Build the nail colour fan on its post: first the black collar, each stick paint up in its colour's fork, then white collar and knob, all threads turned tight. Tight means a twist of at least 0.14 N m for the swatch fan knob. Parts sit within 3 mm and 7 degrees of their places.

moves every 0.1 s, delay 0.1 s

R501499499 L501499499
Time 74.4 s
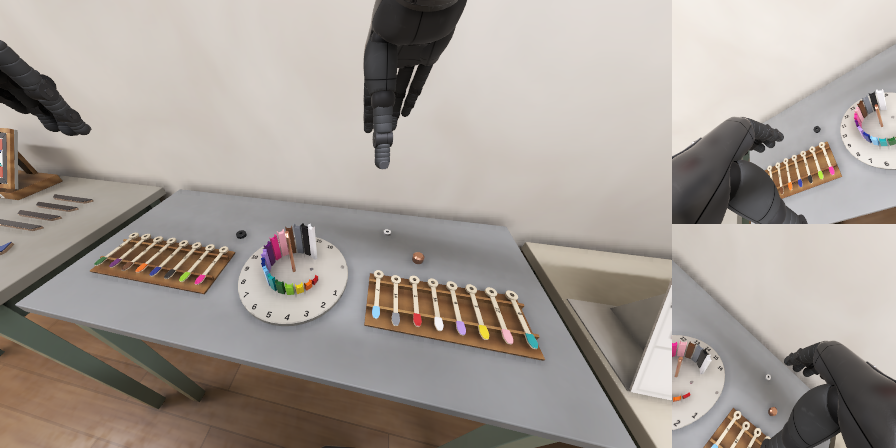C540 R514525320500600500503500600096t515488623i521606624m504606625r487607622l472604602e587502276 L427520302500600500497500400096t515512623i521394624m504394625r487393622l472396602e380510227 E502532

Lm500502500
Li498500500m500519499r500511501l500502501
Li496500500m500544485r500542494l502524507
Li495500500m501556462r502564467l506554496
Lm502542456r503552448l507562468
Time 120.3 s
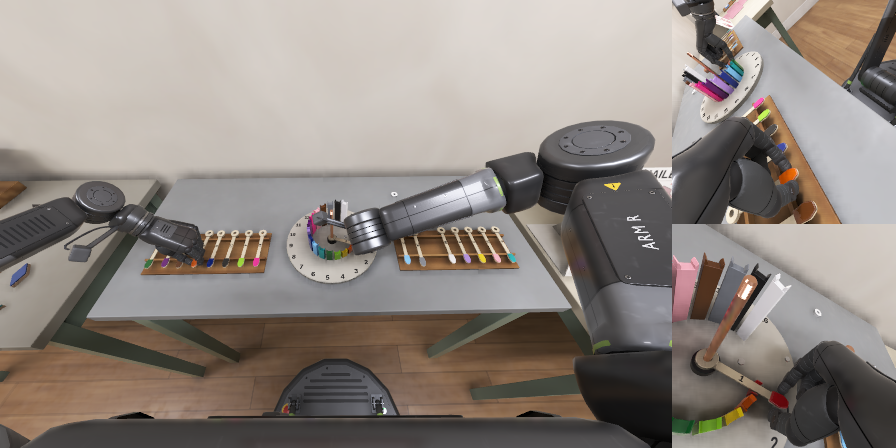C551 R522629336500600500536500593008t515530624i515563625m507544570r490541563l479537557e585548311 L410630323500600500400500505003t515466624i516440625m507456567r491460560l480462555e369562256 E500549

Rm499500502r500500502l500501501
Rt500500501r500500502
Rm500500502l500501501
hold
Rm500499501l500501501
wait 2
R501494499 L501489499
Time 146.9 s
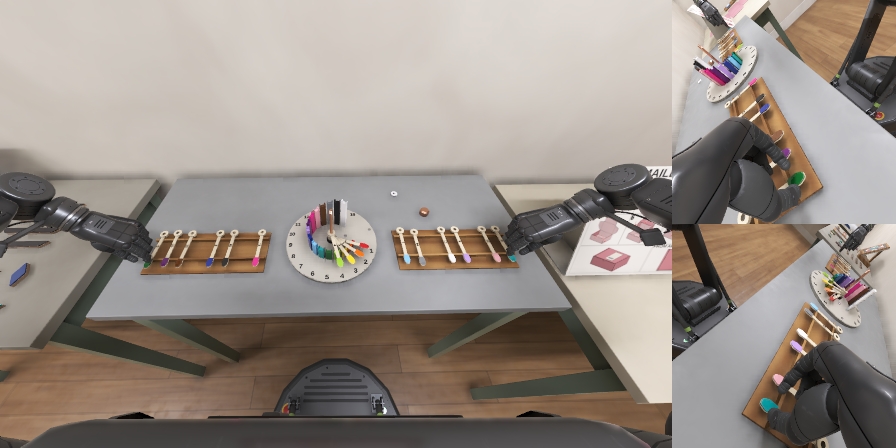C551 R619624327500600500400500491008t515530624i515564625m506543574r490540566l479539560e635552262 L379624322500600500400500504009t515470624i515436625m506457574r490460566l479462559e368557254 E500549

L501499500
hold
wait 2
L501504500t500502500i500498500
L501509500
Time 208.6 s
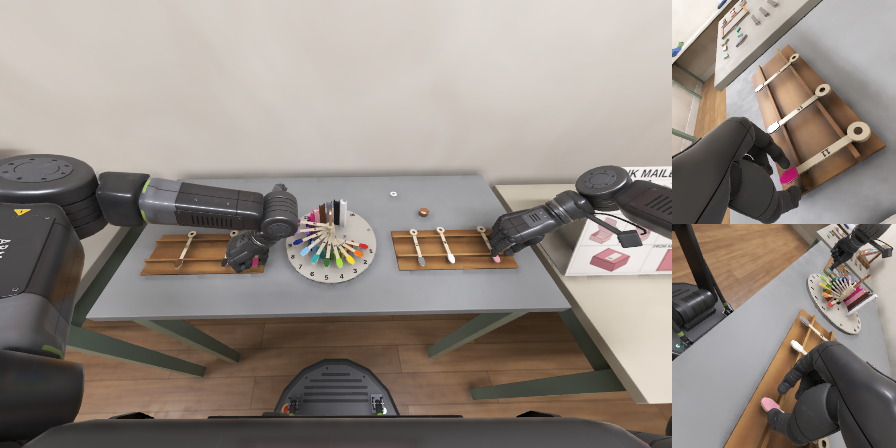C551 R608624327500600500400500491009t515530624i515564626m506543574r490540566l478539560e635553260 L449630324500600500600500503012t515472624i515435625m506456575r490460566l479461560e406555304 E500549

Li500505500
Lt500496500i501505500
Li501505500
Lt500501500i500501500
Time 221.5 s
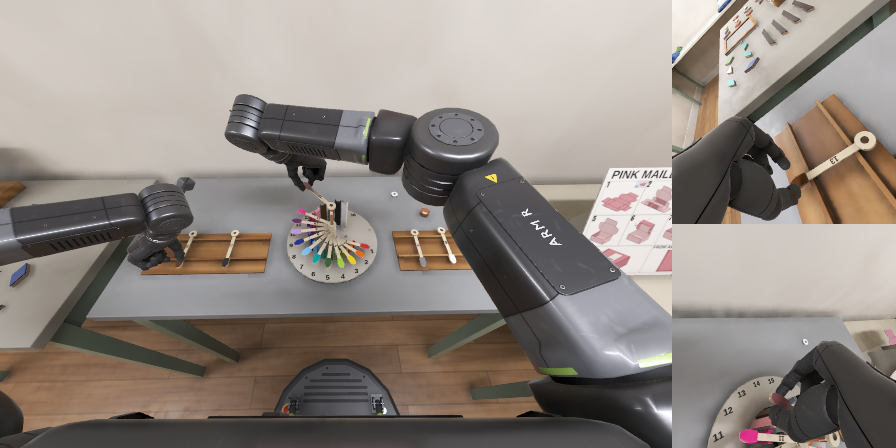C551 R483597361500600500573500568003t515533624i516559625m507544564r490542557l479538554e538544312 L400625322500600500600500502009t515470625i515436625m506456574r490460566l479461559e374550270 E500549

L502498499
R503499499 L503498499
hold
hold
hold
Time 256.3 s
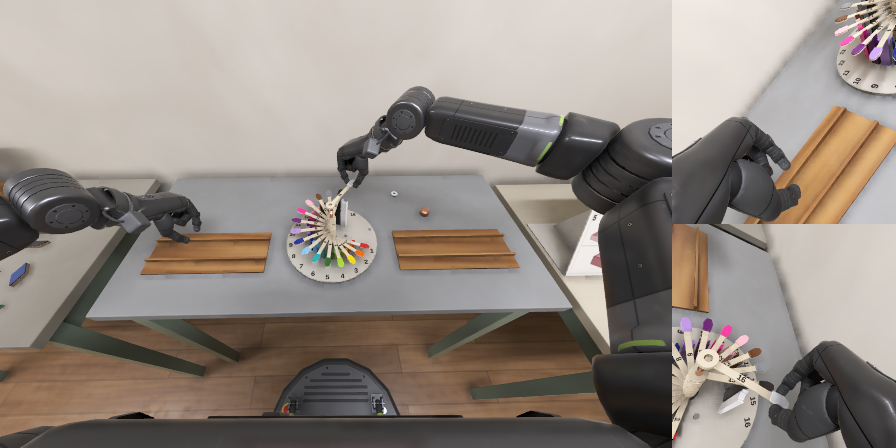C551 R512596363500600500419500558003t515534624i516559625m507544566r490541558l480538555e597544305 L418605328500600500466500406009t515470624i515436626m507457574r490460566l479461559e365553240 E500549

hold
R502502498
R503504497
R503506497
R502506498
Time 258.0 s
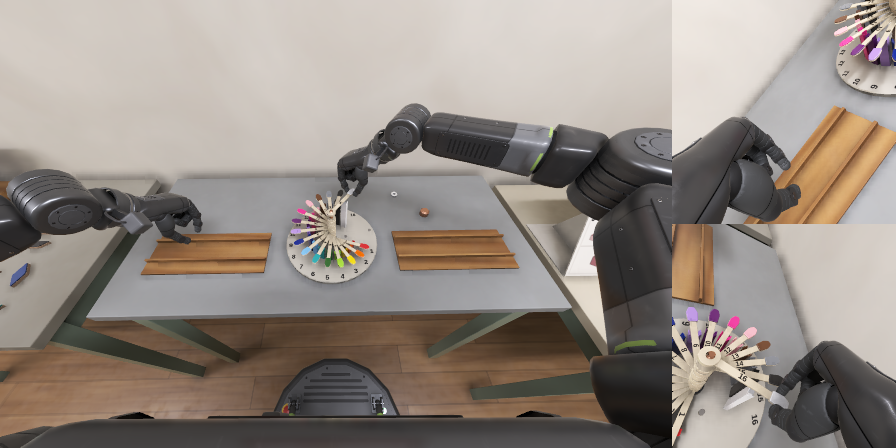C551 R512605362500600499418501557003t515534624i516559625m507544566r490541558l480538555e597548306 L418606328500600500466500406009t515470624i515436626m507457574r490460566l479461559e365553241 E500549

hold
hold
R501499499
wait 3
Rt501508498i502492498l500499501
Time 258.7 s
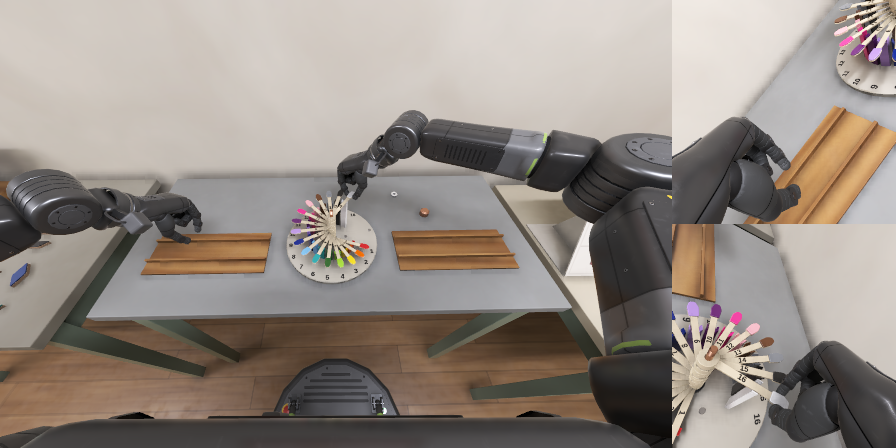C551 R512606362500600500418501557003t515534624i516559625m507544566r490541558l480538555e597549306 L418606328500600500466500406009t515470624i515436626m507457574r490460566l479461559e365553241 E500549

Rt500503499i500497499l500500501
Rt500499500i500501500l500501500
Ri499501500l500501500
Rt500498500i500502500
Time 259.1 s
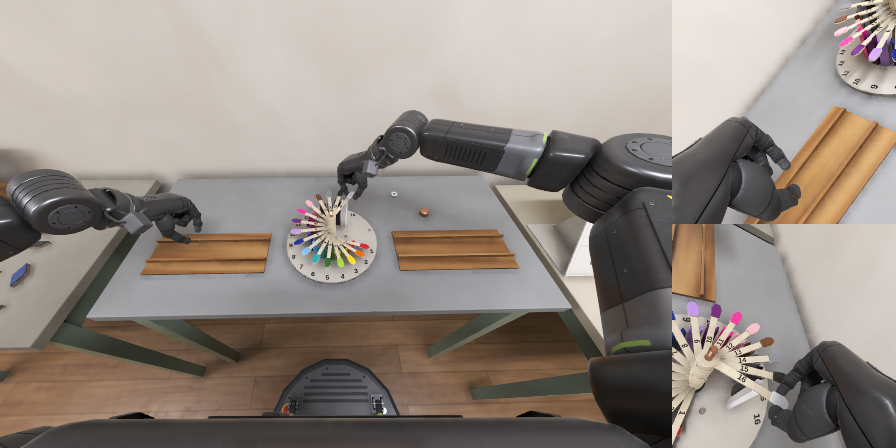C551 R512606362500600500418501557005t515533624i516561625m507544566r490541558l479538555e597549306 L418606328500600500466500406009t515470624i515436626m507457574r490460566l479461559e365553241 E500549

hold
Rl501500500
Rt500499500m500500502r500499502l501500501
Rt500499500i499501500r500498503l500500502
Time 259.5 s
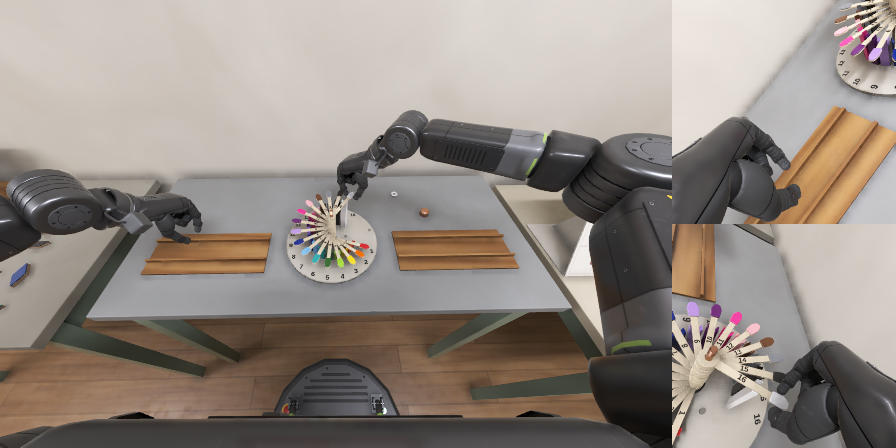C551 R512606362500600500418501557007t515531624i516562625m507544566r490541558l479538555e597549306 L418606328500600500466500406009t515470624i515436626m507457574r490460566l479461559e365553241 E500549

Rr500498503l500500502
Rt500499500i500501500m500500502r500498503
Ri500501500r500500502l500500501
Rm500500502r500500502l500500501
Rm500500502r500500502
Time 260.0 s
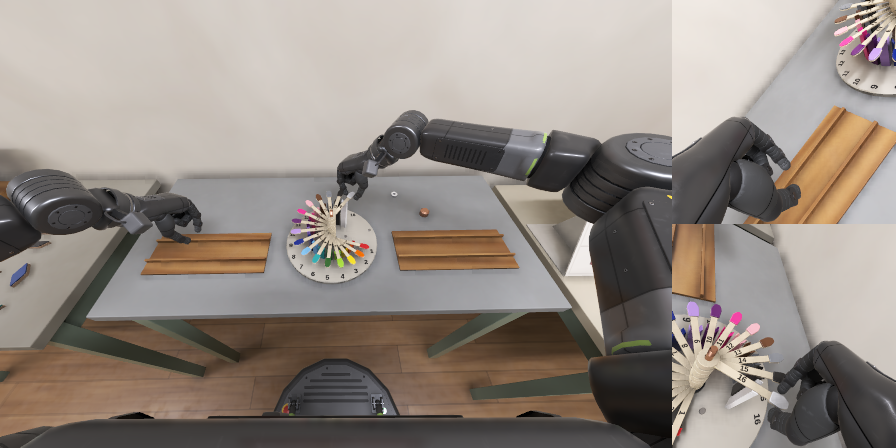C551 R512606362500600500418501557009t515530624i515564625m507544569r490539563l479538558e597549306 L418606328500600500466500406009t515470624i515436626m507457574r490460566l479461559e365553241 E500549

R501497500r500500502l500501501
R501493500m500500502
R500485499m499500502r500501501l500501501
R500478499l500500501
R501473499m500500502r500501501
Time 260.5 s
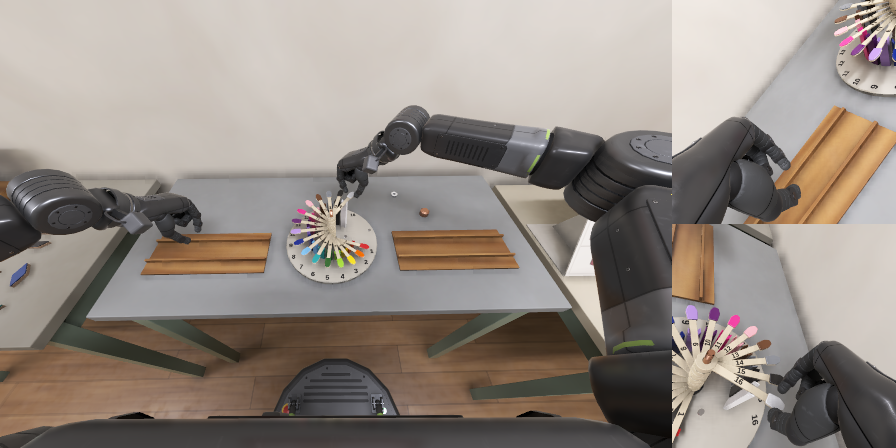C551 R512603362500600500418501557009t515530624i515564625m506544571r491539565l478539559e597548306 L418606328500600500466500406009t515470624i515436626m507457574r490460566l479461559e365553241 E500549

R502472499m500500502
R501477499
R501487499m500500502
Rm500500501
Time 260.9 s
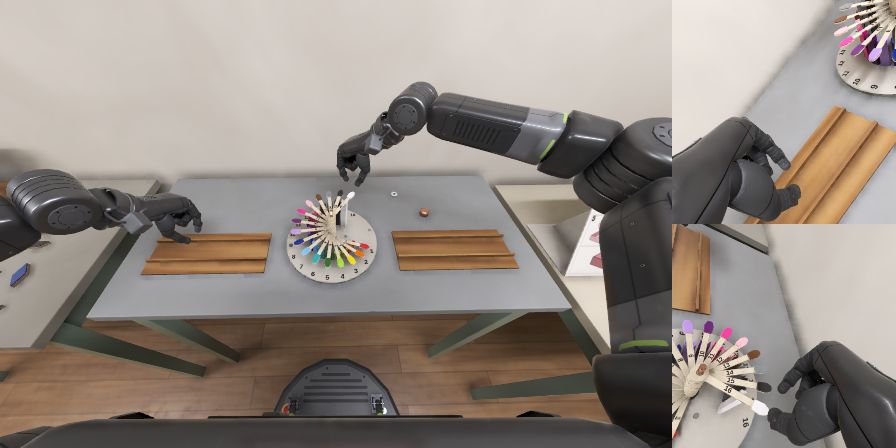C551 R512594363500600500418500557009t515530624i515564625m506544573r491540566l478539559e597544305 L418606328500600500466500406009t515470624i515436626m507457574r490460566l479461559e365553241 E500549

hold
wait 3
Rt500495501i499506501
Rt500483503i499519503
Rt500468502i499530501
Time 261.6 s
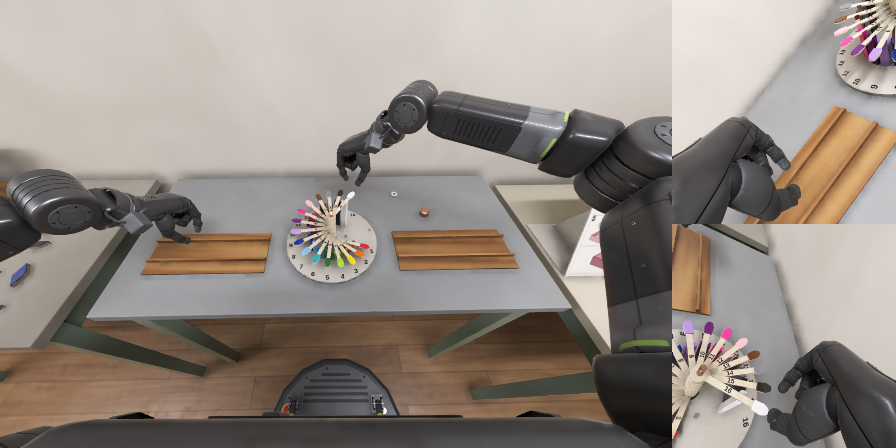C551 R512594362500600500418501557017t515525625i515571627m506544574r491540566l478539559e597544305 L418606328500600500466500406009t515470624i515436626m507457574r490460566l479461559e365553241 E500549

Rt500464498i500534497
Rt500473496i501523495
hold
hold
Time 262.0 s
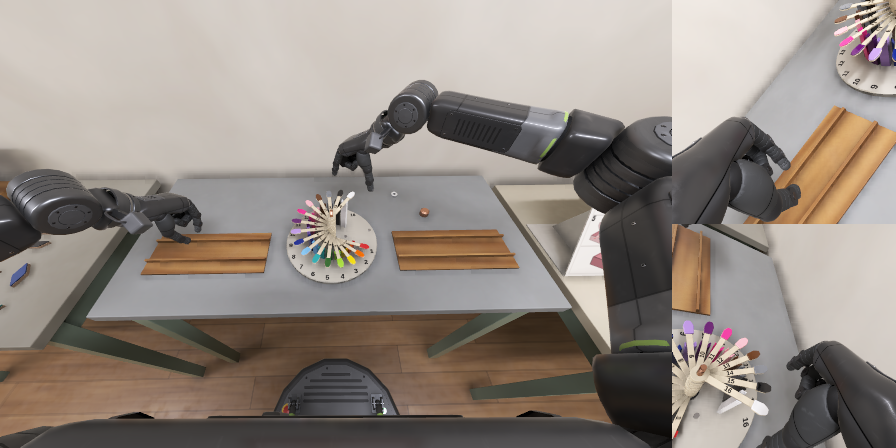C551 R512594362500600500418501557068t515491624i515603624m506544574r491540566l478539559e597544305 L418606328500600500466500406009t515470624i515436626m507457574r490460566l479461559e365553241 E500549

hold
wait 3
R502500500t500503501i500498501
R507504504t500511501i500487502e502501499
R516510510500501500500t500515501i500482496e506504497
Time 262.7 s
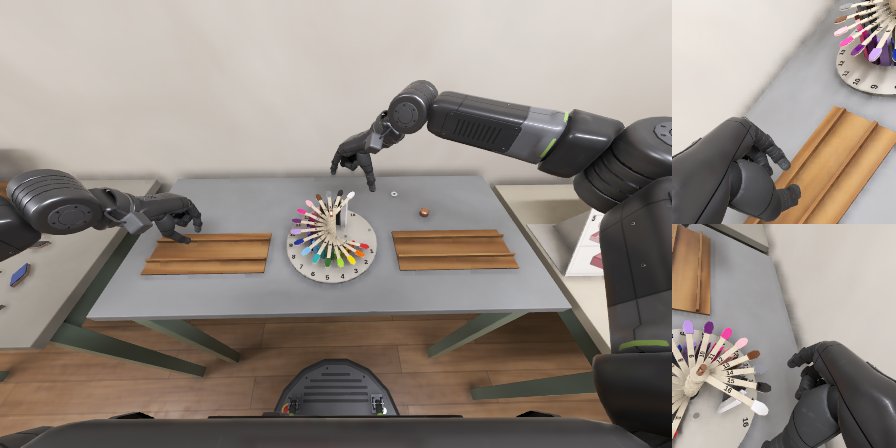C551 R513594363500600500418501557066t515491624i515602625m506544574r491540566l478539559e597544305 L418606328500600500466500406009t515470624i515436626m507457574r490460566l479461559e366553241 E500549

R529521520500508500500t500514498i500485495e510509495
R540530529501517501500t500511493i500489488e511511495
R546536534500525500500t501512486i501489486e510513495
R549537535500530500500t501510485i501489489e507513497
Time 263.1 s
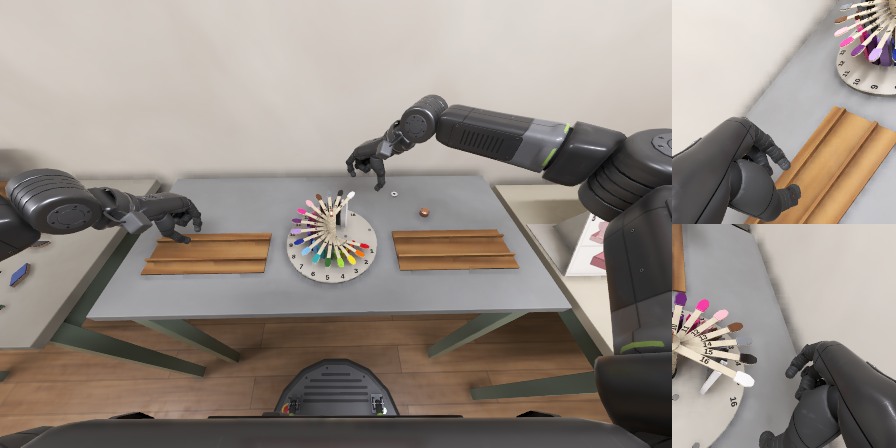C551 R524603371500600500427500568041t515507620i515583616m506544574r491540566l478539559e600546304 L418606328500600500466500406009t515470624i515436626m507457574r490460566l479461559e366553241 E500549

R548538535500532500500t501509488i501490494e502511499
R548537535501532500500t500508495i500498499
R546538534501530500500t500503498i500497500
R543539531501527499500t500505500i500498500
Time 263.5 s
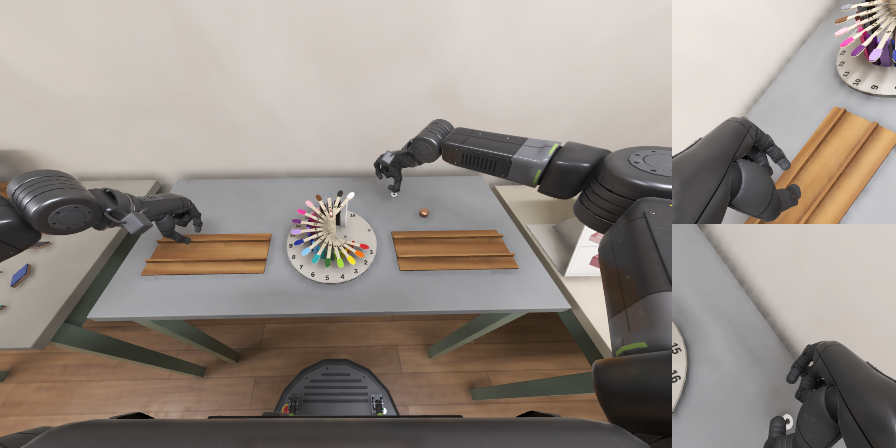C551 R542618385500600499461500592024t516519607i516573608m506544574r491540566l478539559e601552304 L418606328500600500466500406009t515470624i515436626m507457574r490460566l479461559e365553241 E500549

R531533522501518499500
R517524512t500500499
R506513504t500501499i500496499m500500498r499500499l501501499
R502505501t501501500i500499500m500499500r499500500l501500500
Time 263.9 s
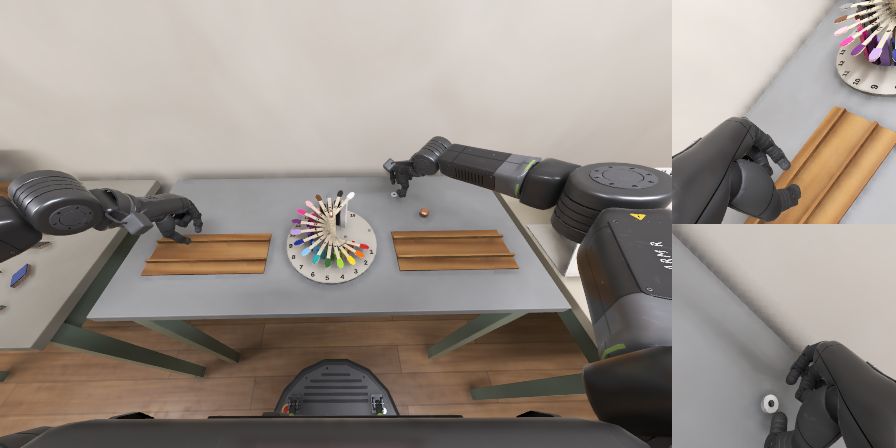C551 R553630393500600500480500598021t516521606i517571608m506544574r491540566l478539559e598558305 L418606328500600500466500406009t515470624i515436626m507457574r490460566l479461559e365553240 E500549

Rt501500500i500498499
Rt501501500i500502500m500500501r500500501l500500501
hold
R500502498t500501500
R500508497
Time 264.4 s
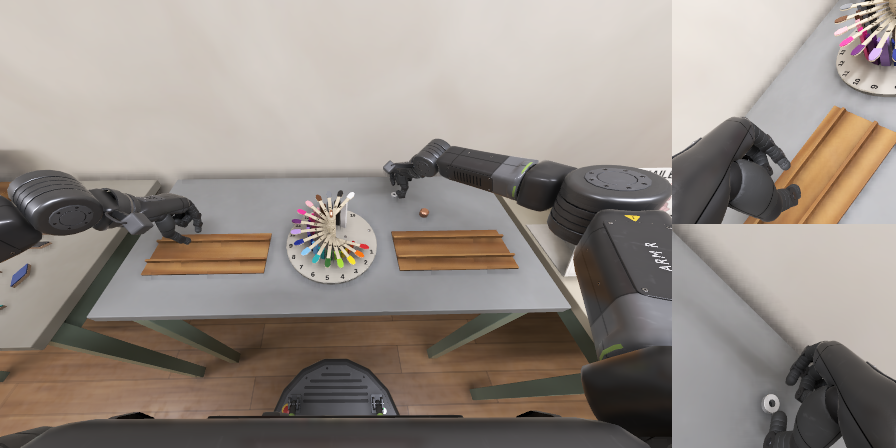C551 R553631394500600500480500598019t517523606i517570607m506543574r490540566l479539560e597560305 L418606328500600500466500406009t515470624i515436626m507457574r490460566l479461559e365553241 E500549

R500513497
R501515498
R501513499
R501509499
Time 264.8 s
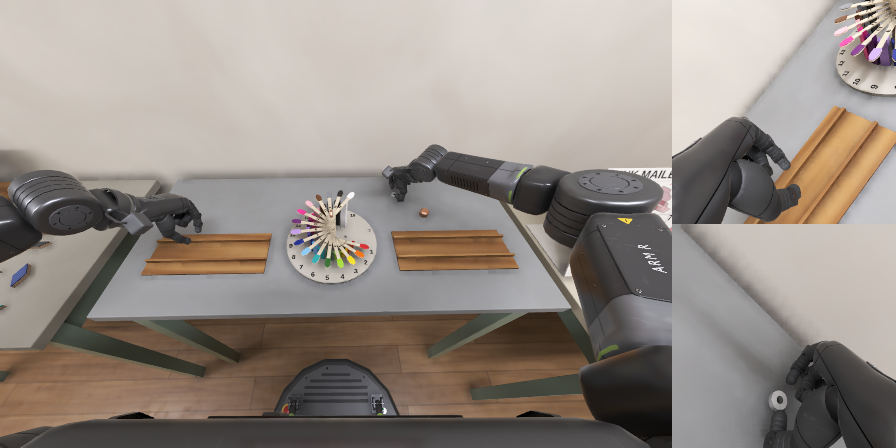C551 R553635393501600500480500598019t517523606i517571607m506544574r490540566l479539560e597562305 L418606328500600500466500406009t515470624i515436626m507457574r490460566l479461559e365553241 E500549

R501504499
hold
hold
Rt500502500i500498501
Rt500505500i500496501
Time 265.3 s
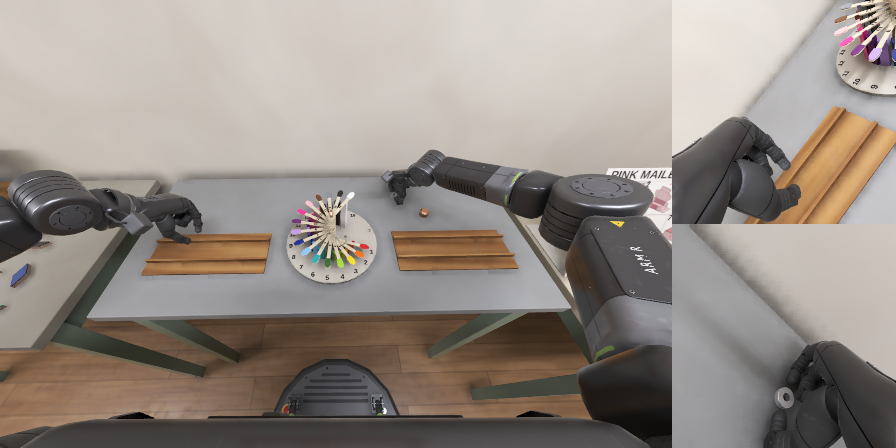C551 R553638393500600500480500598019t517523606i517571607m506544574r490540566l479539560e596563306 L418606328500600500466500406009t515470624i515436626m507457574r490460566l479461559e365553241 E500549

hold
Ri500495500
Ri500495500
Rt500501500
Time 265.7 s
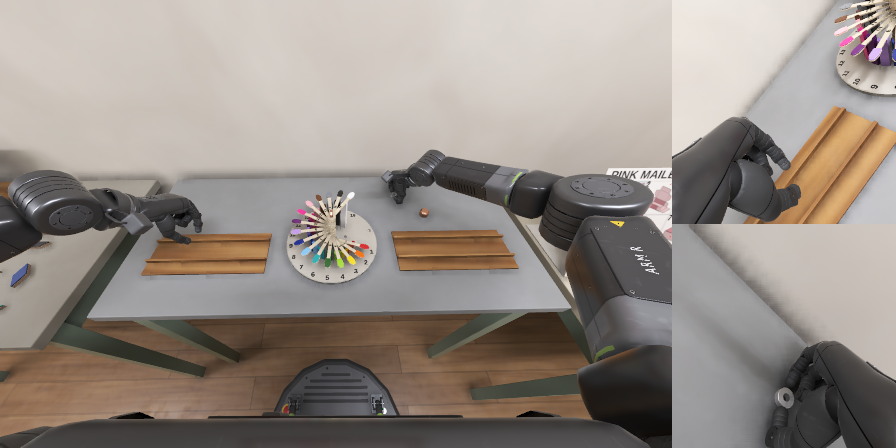C551 R553638393500600500480500598012t517528606i517567608m506544574r490540566l479539560e596563306 L418606328500600500466500406009t515470624i515436626m507457574r490460566l479461559e365553241 E500549

Rt500502500i500496500
Rt500503500i500496500
Ri500498500
Rt500501499r500500499
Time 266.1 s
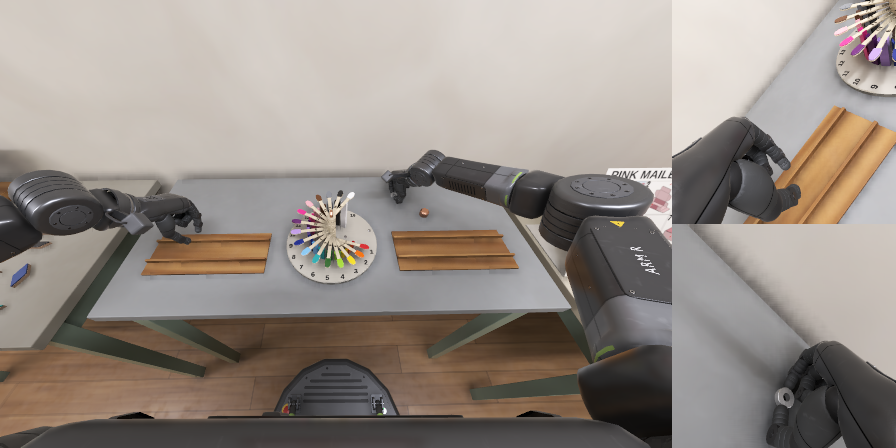C551 R553638393500600500480500598008t517529606i518563607m506544574r490540566l479539560e596563306 L418606328500600500466500406009t515470624i515436626m507457574r490460566l479461559e365553241 E500549

Rt501503498i501497498m500500497r500500497l500500498
Rt501504498i501495498l501500497
Rt501505498i501494498m500500497r500500497
Rt500504499m500500497r500500497l501501497
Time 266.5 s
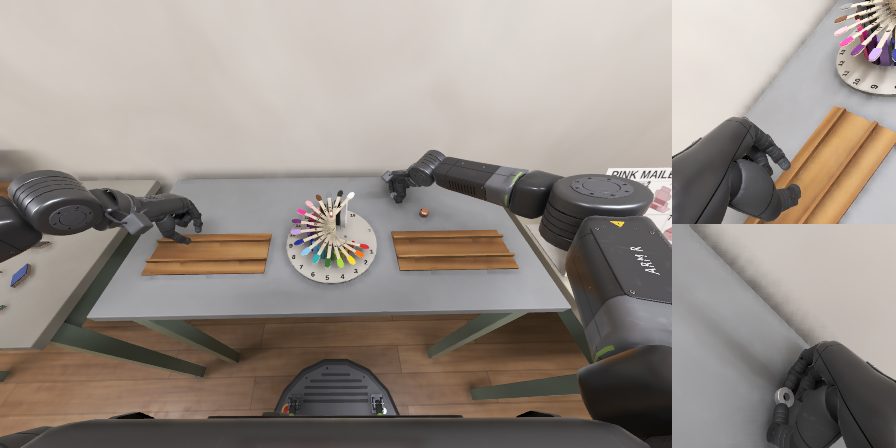C551 R553638393500600500480500598007t518531606i518563607m506544572r490540564l479539558e596563306 L418606328500600500466500406009t515470624i515436626m507457574r490460566l479461559e365553241 E500549

Rm500500497r500500497
Rm500500497r500500497l500500498
Rm500500497r500500497l500500498
hold
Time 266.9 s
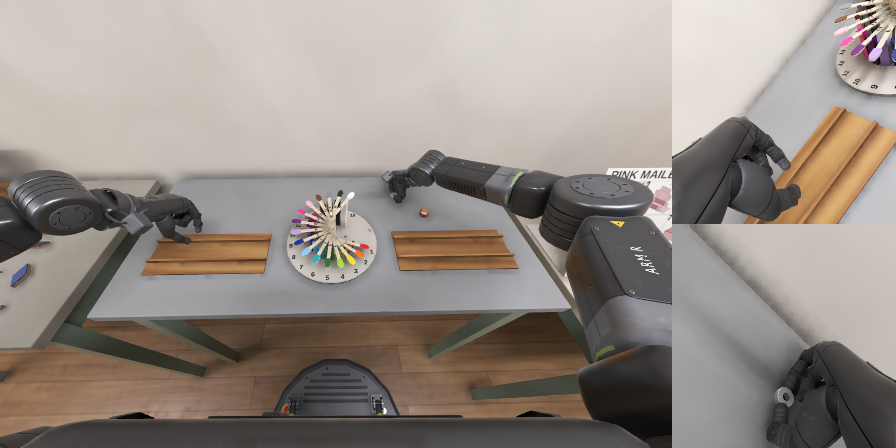C551 R553638393500600500480500598007t518531606i518562607m506544568r490540560l479540555e596563306 L418606328500600500466500406009t515470624i515436626m507457574r490460566l479461559e365553241 E500549

R501494499m500500497r500501497l500501498
R501485499
R499467499m500500497l500501498
R497446496
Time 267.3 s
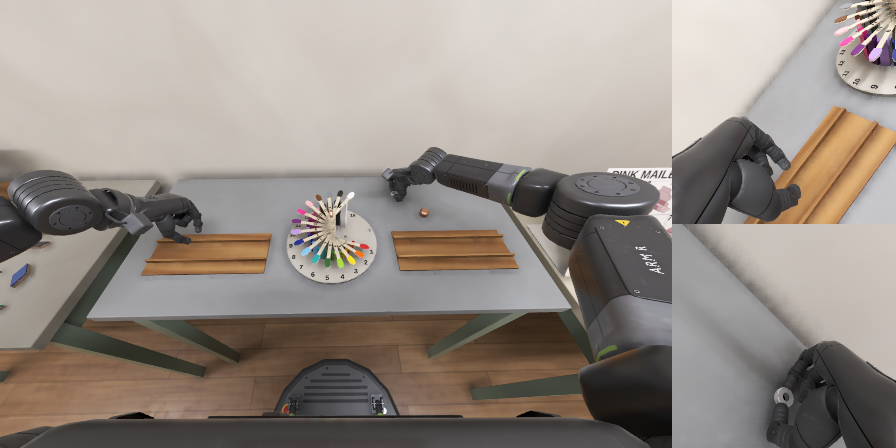C551 R553635393501600500480500598007t518531606i518562608m506544565r490541557l478541552e597562305 L418606328500600500466500406009t515470624i515436626m507457574r490460566l479461559e365553241 E500549

R489432489m500501498r500501499l500501499e511465496
R480429480e510460494
R468439469
R458452460t499504498i501494497r499502499
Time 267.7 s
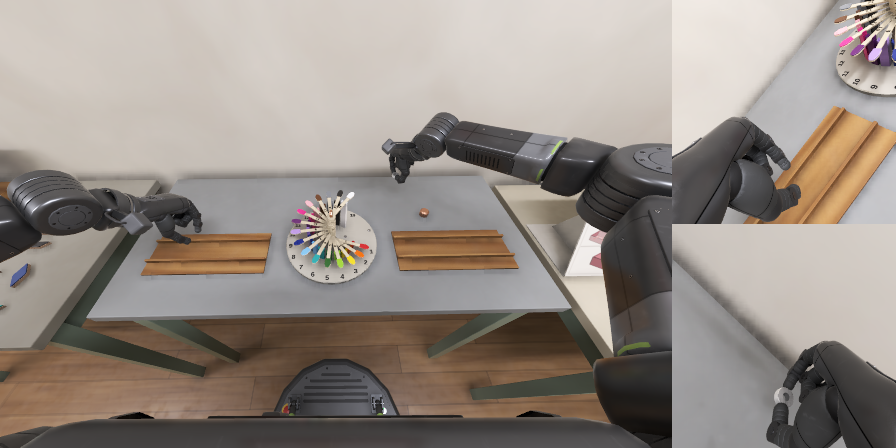C551 R547611388500600501480499598007t518531606i518562608m506545563r490542556l478542551e601551303 L418606328500600500466500406009t515470624i515436626m507457574r490460566l479461559e365553241 E500549

R449467452
R445480448e490483504
R443491446e484486507
R443497445e476488511
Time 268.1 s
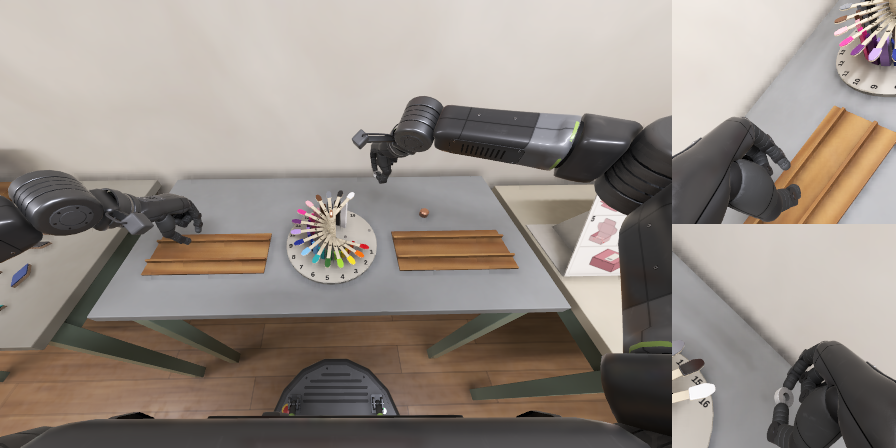C551 R528599370501600501480499598007t518531606i518562608m506545563r489543556l478542551e600542303 L418606328500600500466500406009t515470624i515436626m507457574r490460566l479461559e365553241 E500549

R444500446e472492513
R445499448e466491514
R454501456
R468503469
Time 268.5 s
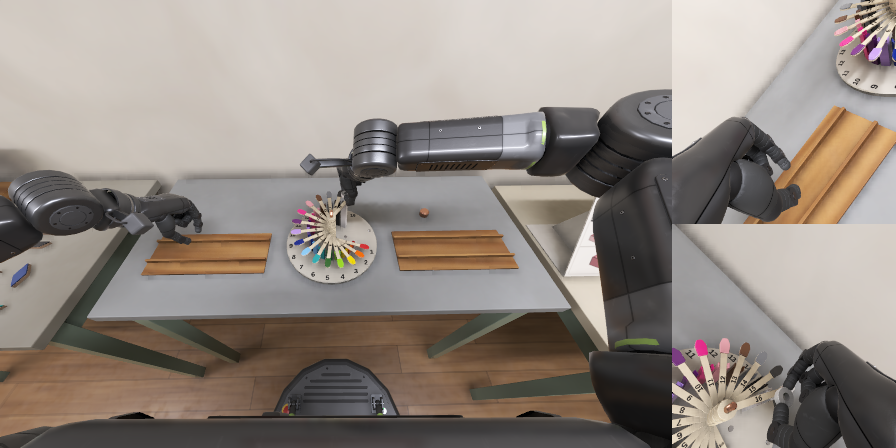C551 R506599349501600501480499598007t518531606i518562608m506545563r489543556l478542551e590538308 L418606328500600500466500406009t515470624i515436626m507457574r490460566l479461559e366553241 E500549

R484506483499500501500
R495506493
R500504498
hold
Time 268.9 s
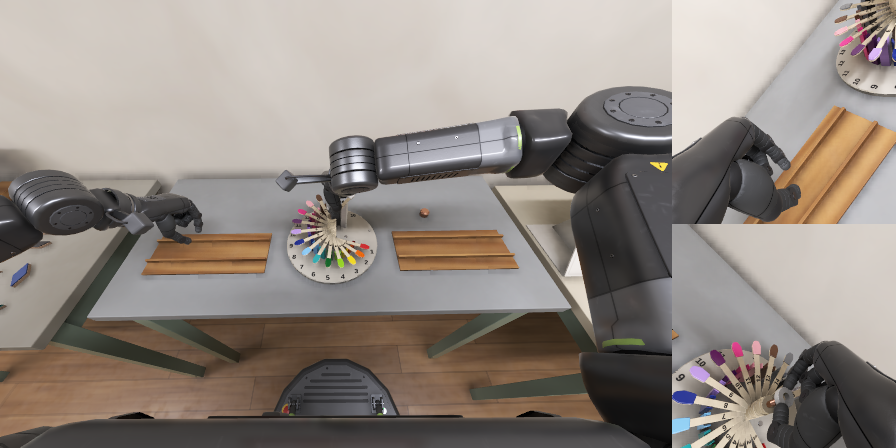C551 R500601343500600500480500598007t518531606i518562608m506545563r489543556l478542551e583538310 L419606328500600500466500406009t515470624i515436626m507457574r490460566l479461559e366553241 E500549

hold
hold
R501500499501500500500
R502503500502500500500
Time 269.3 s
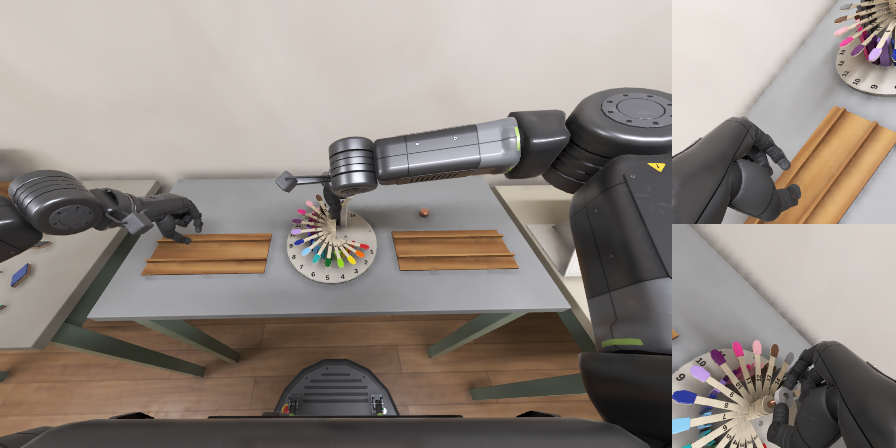C551 R500601343500600500480500598007t518531606i518562608m506545563r489543556l478542551e583538310 L418606328500600500466500406009t515470624i515436626m507457574r490460566l479461559e366553241 E500549

R502505500503500500500
R502506500503500501500
R501506499
R501506499
